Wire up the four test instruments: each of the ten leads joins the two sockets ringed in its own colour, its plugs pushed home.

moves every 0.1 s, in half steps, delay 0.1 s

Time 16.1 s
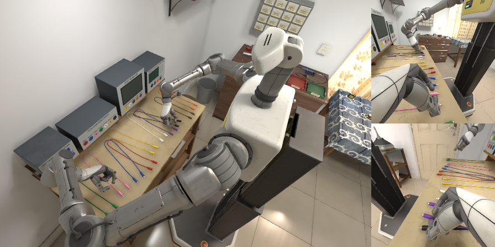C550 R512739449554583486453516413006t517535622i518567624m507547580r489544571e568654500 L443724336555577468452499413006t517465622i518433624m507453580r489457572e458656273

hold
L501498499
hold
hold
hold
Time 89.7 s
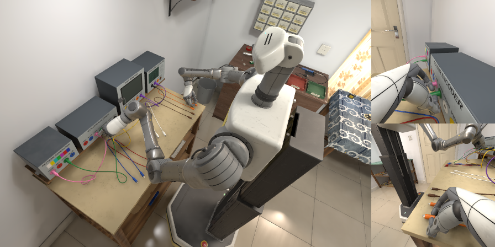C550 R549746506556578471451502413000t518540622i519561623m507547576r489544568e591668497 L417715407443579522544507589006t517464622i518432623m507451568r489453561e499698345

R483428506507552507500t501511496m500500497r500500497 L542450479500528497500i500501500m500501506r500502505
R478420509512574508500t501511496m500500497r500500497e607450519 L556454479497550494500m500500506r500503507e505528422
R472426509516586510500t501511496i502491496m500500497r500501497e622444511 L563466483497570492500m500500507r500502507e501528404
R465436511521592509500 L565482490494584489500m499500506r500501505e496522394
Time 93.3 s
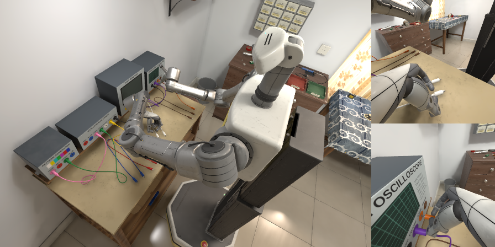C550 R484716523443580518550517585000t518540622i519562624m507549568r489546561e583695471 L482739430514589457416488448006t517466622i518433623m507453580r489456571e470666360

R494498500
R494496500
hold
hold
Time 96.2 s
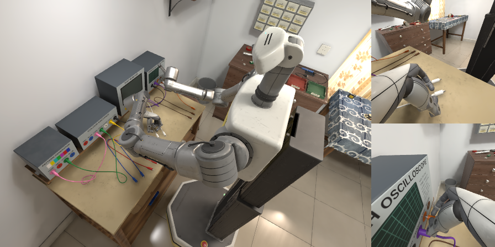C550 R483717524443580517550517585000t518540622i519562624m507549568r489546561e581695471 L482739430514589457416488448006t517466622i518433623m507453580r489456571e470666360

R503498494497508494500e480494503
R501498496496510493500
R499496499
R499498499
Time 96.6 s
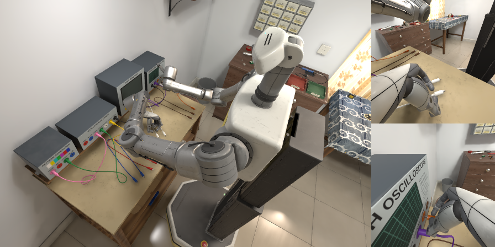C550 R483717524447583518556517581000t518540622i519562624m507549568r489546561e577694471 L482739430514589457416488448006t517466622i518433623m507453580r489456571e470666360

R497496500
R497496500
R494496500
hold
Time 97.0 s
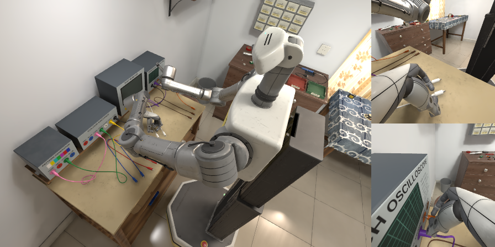C550 R482717524447583518556517581000t518540622i519562624m507549568r489546561e576694471 L482739430514589457416488448006t517466622i518433623m507453580r489456571e470666360

R497498500
hold
hold
hold
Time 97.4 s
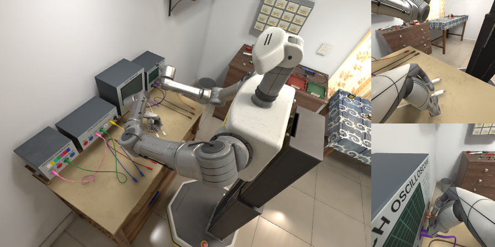C550 R482717525447583518556517581000t518540622i519562624m507549568r489546561e576693471 L482739430514589457416488448006t517466622i518433623m507453580r489456571e470666360

hold
R504498496
R507498493t501509497i502490495m500499501r500500501
R510498493t502516493i503484491
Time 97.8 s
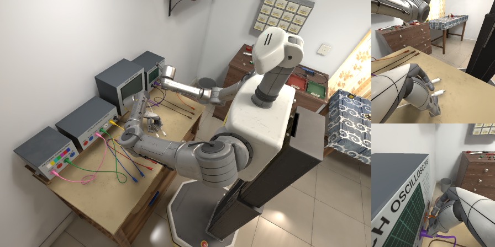C550 R482717524447583518556517581000t518540622i519562624m507549568r489546561e577694471 L482739430514589457416488448006t517466622i518433623m507453580r489456571e470666360

R510496493t502518492i503482489
R508496494t502519492i502481489m500501499r500500499
Rt502519492
Rt502519492r500501498
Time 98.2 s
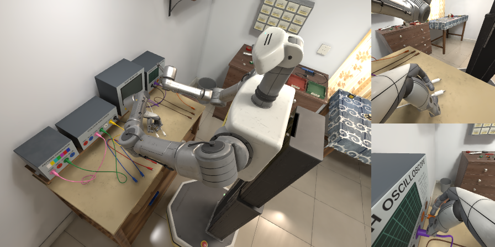C550 R484717524447583518556517581000t518540622i520562624m507548569r489546562e578694471 L482739430514589457416488448006t517466622i518433623m507453580r489456571e470666360

Rt503520491
Rt503520491
Rt503520491
Rt503520491
R499498499498492496500t502519491m500500499
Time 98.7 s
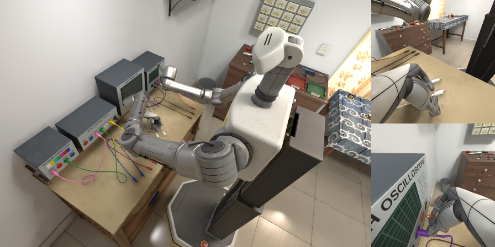C550 R484717524447583518556517581000t518540623i519562624m507549568r489547560e578694471 L482739430514589457416488448006t517466622i518433623m507453580r489456571e470666360

R494498500497486494500t502519491
R493498502498488496500t502519491
R494496500t502520491
R494496500t502520491
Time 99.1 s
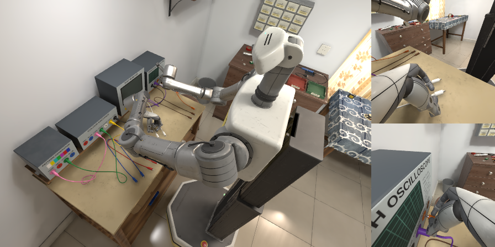C550 R483717524449585514550517585000t518540623i519561624m507549567r489547560e578693473 L482739430514589457416488448006t517466622i518433623m507453580r489456571e470666360

R494496500t502519491
Rt502519490
R497498500t502519490
Rt503523488i505478486
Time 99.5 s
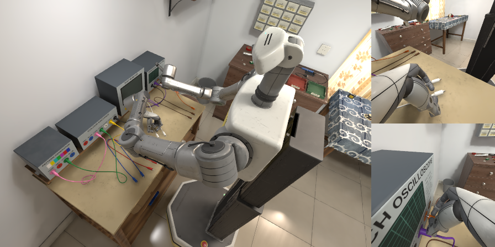C550 R482717525448585514550517585000t518540623i519562624m507549567r489547560e577693473 L482739430514589457416488448006t517466622i518433623m507453580r489456571e470666360

Rt503521489i505479487
Rt503525487i505476484
Rt504529484i507473481
R499496499t505534480i508468476
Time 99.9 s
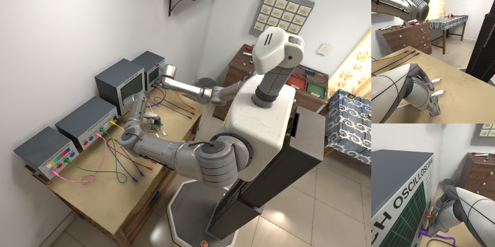C550 R482717525448585514550517585000t518540623i519562624m507549567r489547560e577693473 L482739430514589457416488448006t517466622i518433623m507453580r489456571e470666360

Rt505537476i508466471 L506502497499500499500
R494496500500500500500t506538475i509465470 L508506497
R492496503t506538475i509464469 L513514498497502494500
R490496504t505537475 L513518498496502493500
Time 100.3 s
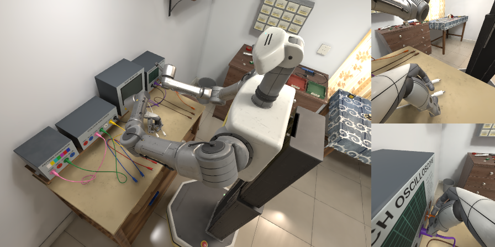C550 R481717524449585513550517585000t518542622i519563624m507549567r489547560e576693473 L484741430515588456415488448006t517466622i518433623m507453580r489456571e472667362

R489496506t505537476 L514524500496502493500
R487496507t505537475 L511526497496502493500
R485496507t505537475e485488510 L508522497
R486496509t505537475i509464470e486488509 L501514499
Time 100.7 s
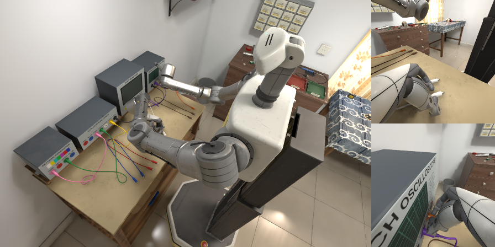C550 R480717525449585513550517585000t518542622i519562624m507549567r489547560e575692473 L486746430519586453414491449006t517466622i518433623m507453580r489456571e478668368

R492496506t505537475 L500506500
R497498503t505537475i509464471 L500502500
Rt505537475
Rt505537475 L500500497
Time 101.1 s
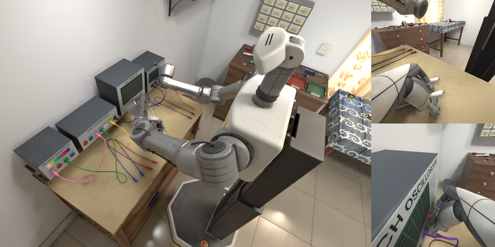C550 R479717525449585513550517585000t518542623i519562623m507549567r489547560e575691474 L486747430519586453414491450006t517466622i518433623m507453580r489456571e479668369

Rt505537475
Rt505537475
Rt504529483i507471480 Lt500498500i500501500
R499498501t501511496i502489495 L501498496t501495500i500504500
R500498500t500499500i500501500 L503500494
Lt501495500i501505500
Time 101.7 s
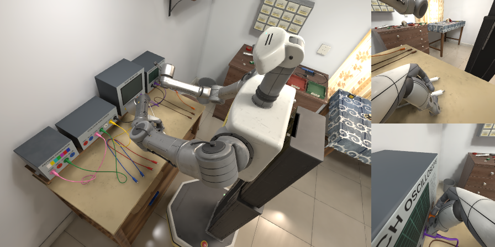C550 R480717526449585513550517585000t518541623i519562623m507549567r489547560e575691474 L486747430518586453414491450001t518462622i519436624m507453580r489456571e479668368

Rt500499500i500502500 Lt500498500i500505500
R501500499t500499500 Lt500498499i500502499
Rt500497500i500503500 L503496494t501494497i501505497m500500498r500500498
R503494497t499494499i499506500m500499504r500499503 L501490496t501489496i502509495m500500496r500500497
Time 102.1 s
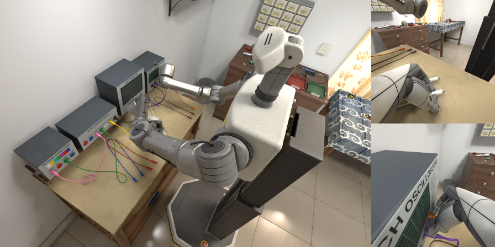C550 R479717526449585513550517585002t518539623i519564623m507549567r489547560e575691474 L486747430519586453414491450000t518461622i519437623m507453580r489456571e478668368

R506486494500498500500t499494499i499504500m500498507r500497506 L498478496500496500500t501489496i502510495r500500497
R521466487500490500500t499496499i499501500m500499509r500497507 L494460494501480499500t501489496i502510495m500500497r500500497
R539450479500480500500t500499500m500499508r500498507 L486446489501460499500t501489496i502511495m500500497r500500497
R557450475497458500500t500501500m500500502r500500505e587490531 L477440484503438500500t501490496m500500497r500500497e434508387
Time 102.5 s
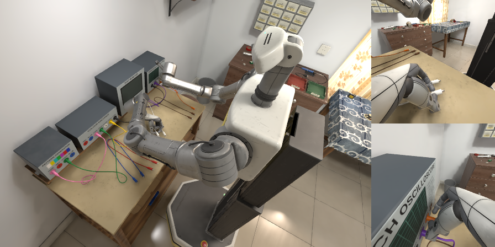C550 R483711524448585510544517588008t517533622i518568623m507547577r489543568e580691475 L485740429525586456422491438000t518459622i520438623m507453575r489456567e471669357

R567462473493436499500i500499500m500500502e618476541 L468440481503424500500t501490496m500500497r500499497e439512370
R572478474490422496500m500500502r500500502e628462545 L463444478501412499500t501489496m500500497r500499497
R569490477489418495500e620450545 L458450477501404499500
R562496479489416495500 L457456476503402500500t501489496m500500497r500499497
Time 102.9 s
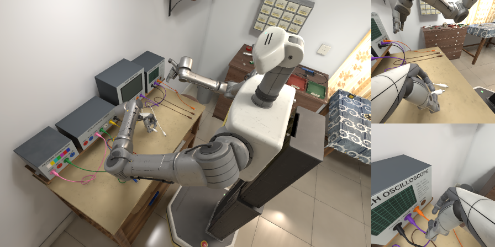C550 R498706517453586479496522597007t517534622i518568624m507546579r489544571e606685484 L478729427544587478471491405000t518459622i520438623m507453571r489455563e460672328

R559502479488414492500m500501501 L458462474503404500500
R555506480491414492500 L460466473503404500500e536550393
R553510482494416494500 L463468473503404500500t501489496m500499498r500499499e559568415
R553512482497418497500 L463472473503402500500e579580440
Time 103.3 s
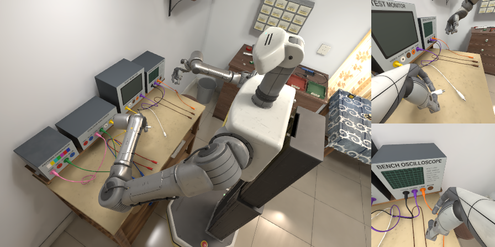C550 R510708512480586453443529577007t517534622i518567624m507547580r489543571e621670492 L469721423547587512539492408000t518459622i520438623m507453569r489454561e466681305

R551514482497418500500 L463474473501400501500e594586471
R548518482497420506500e503468517 L460476473500398503500e602586500
R546520483497422509500e496484510 L458478474500396503500e600576532
R546524483495424511500 L458482474500396503500e592564554
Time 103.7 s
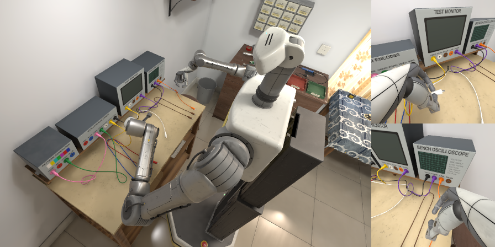C550 R522712508507585448410527533007t517534622i518567624m507547580r489543571e624662496 L460716419527587541590493457000t518459622i520438623m507452568r489454560e486698303

R545526482492424514500 L458484474500398503500e582550576
R545532482488424516500 L457488476497398503500e561530589
R545536482485424516500 L454490476496398502500e525506593
R543542483481422515500 L449494479496396502500e511492602
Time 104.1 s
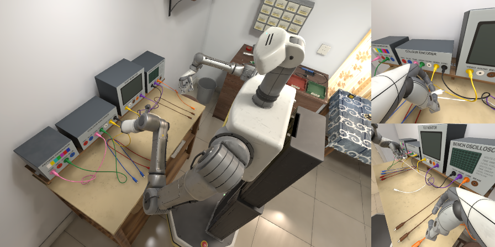C550 R532719505526583451404517478007t517534622i518567624m507547580r489543571e619664496 L450713414493588548596493528000t518459622i520438623m507452568r489454560e498705319

R542548482479422510500 L443496482497398503500e511486616
R539556482479422508500 L435502487496400502500e510474626
R535564484482426505500 L430508492497408500500e497460622
R524562487487442502500e415512499 L435512502497438500500e484458590
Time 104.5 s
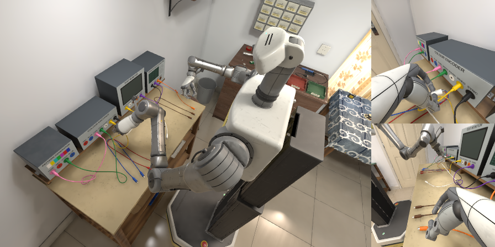C550 R541731502545579459429504430007t517534622i518567624m507547580r489543571e604669496 L435714411464588531555494583000t518459622i520438623m507452568r489454560e499700342

R512552490493462499500e434506500 L444516507497472500500e476466549
R507530493499480499500 L462512505
R504514496500492500500 L483504503
L496498502t502491497i501509496
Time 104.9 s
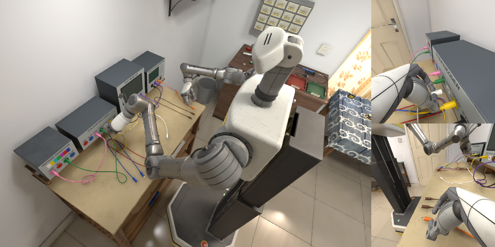C550 R543739501552578465443502418007t517534622i518567624m507547580r489543571e596670496 L426717412461589525544495589000t518459622i520438623m507452568r489454560e496696348

R503500497 Lt501495498i500505498
Lt502496498i500504498
Lt501496499
Lt502496499
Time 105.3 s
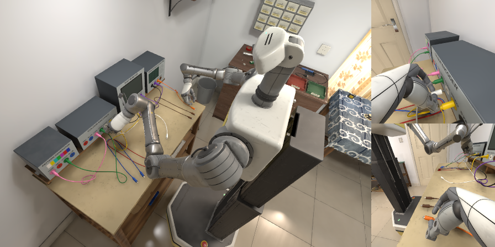C550 R543739501552578465443501418007t517534622i518567624m507547580r489543571e595670496 L426717413461588525545495589000t518460622i519437624m507452568r489454560e496695349

L499498499m500500501r500500501
L494498500
L493498502501502501500
R500498497 L493498502
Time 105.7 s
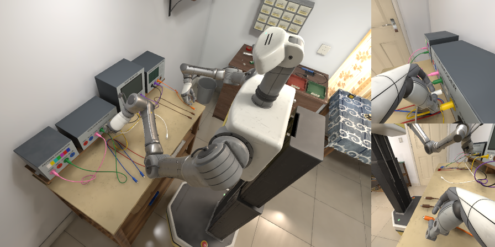C550 R543739501552578465443501418007t517534622i518567624m507547580r489543571e595670496 L424717413460588525545495589000t518460622i519438623m507452569r489454561e495695349

L493500502
L494498500
hold
hold
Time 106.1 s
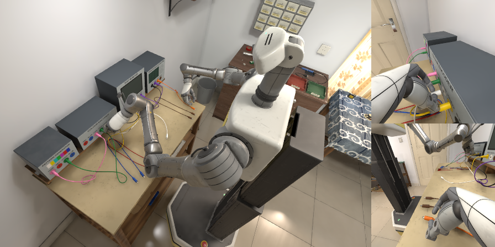C550 R543739501552578465443502418007t517534622i518567624m507547580r489543571e595670496 L423717414460588526545495589000t518460622i519438623m507452569r489454561e495694349

hold
L503500497t502493497i501506497
L506500494t502487495i502512495m500500501r500501501
L510498493t503481492i503517491
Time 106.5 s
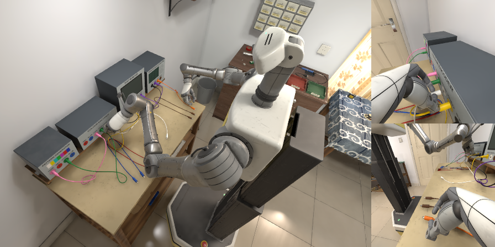C550 R543739501552578465443501418007t517534622i518567624m507547580r489543571e595670496 L424717413460588526545494589000t518459622i519438623m507452569r489454561e495695349

L510498493t502481492i504518490m500500499r500500499
L506498494t502481491i502519489
L504498496t502482492
Lt502481491
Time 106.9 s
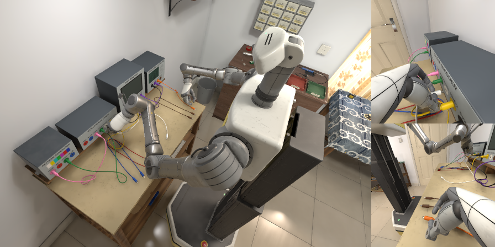C550 R543739501552578465443501418007t517534622i518567624m507547580r489543571e595670496 L425717413460588526545495589000t518459622i520438624m507452568r489454561e496696348

Lt502481491
Lt502481491r500499500
Lt502481491
L500498497500498500500t502481491
L497498500499492499500t502481491e490488513
L494498503499488499500t502481491e483482517
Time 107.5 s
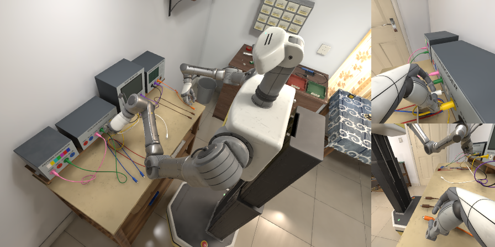C550 R543739501552578465443502418007t517534622i518567624m507547580r489543571e595670496 L425717413460588525544495589000t518459622i521438624m507452568r489453560e495695349

L493498504t503481491
L493498502e483486506
L494498500t502481491e484488502
L493498499t502479489i502521487
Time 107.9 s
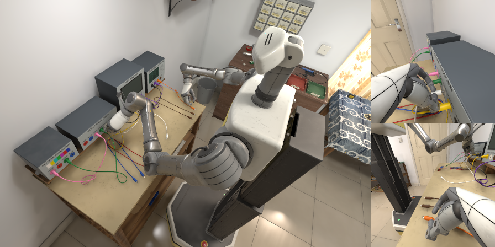C550 R543739501552578465443501418007t517534622i518567624m507547580r489543571e595670496 L424717414459589523540495591000t518458622i521438624m507452568r489453560e492692350

Lt503475487i503525484
Lt503471484i504528481
Lt504467481i506530477
Lt505464477i507532474
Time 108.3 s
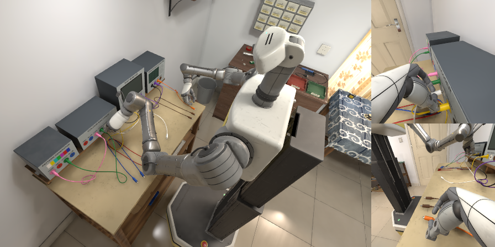C550 R543739501552578465443501418007t517534622i518567624m507547580r489543571e595670496 L423717414460589523540495591000t518459623i520439624m507452568r489453560e492692350

Lt506461474i508535470
R501502493 L496500499t506461474
R501506490 L494500500t506461474
R502514483 L490500502t506462474
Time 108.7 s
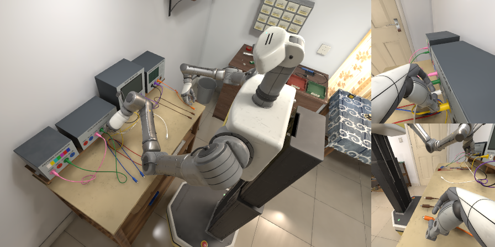C550 R543740501552578465443501418007t517534622i518567624m507547580r489543571e595671495 L423717414460589523540495591000t518458623i519438624m507452568r489453560e492692351

R501520479500502500500 L486500503t505462475
R501524482 L484502502t506463475
R501524487 L484502502t506463474
R500518492 L484502502t506463474
